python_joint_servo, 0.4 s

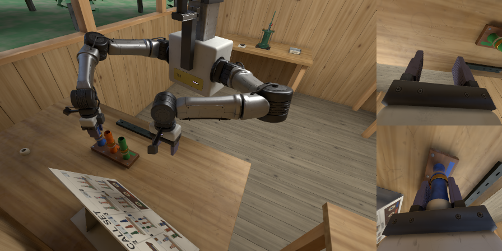R joints 104 19 -115 77 -73 73 -78, 612 -98 115, 1 -2 -100, -75 -66 0, 34. L joints 112 47 -108 102 -76 85 -115, 523 246 200, 0 0 -100, 21 -98 0, 60. Torso joints 453. Base. Camera 825 552 692, -61 -43 -67, -62 78 6
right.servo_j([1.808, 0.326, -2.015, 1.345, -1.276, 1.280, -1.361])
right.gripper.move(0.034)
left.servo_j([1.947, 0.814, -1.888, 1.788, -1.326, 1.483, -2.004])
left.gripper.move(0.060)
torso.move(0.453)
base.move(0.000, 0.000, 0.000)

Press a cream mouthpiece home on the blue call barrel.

right.servo_j([1.796, 0.324, -2.019, 1.343, -1.284, 1.270, -1.359])
right.gripper.move(0.047)
